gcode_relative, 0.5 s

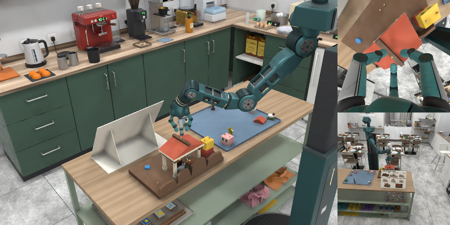R 398 422 242, -4 -4 -100, -94 -34 5, 37, tips 0 -27 153, 23 13 152, -23 13 153. Base. Camera -636 1324 1111, 68 -54 -49, -64 -77 -4

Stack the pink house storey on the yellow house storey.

G91 G1 X19.5 Y-75.3 Z8.8 A0.6 B0.2 C-39.0 S38.1
M100 (thumb) 0.0 -1.0 -1.0
M100 (index) 2.3 0.6 0.0
M100 (middle) -0.8 0.2 -1.1
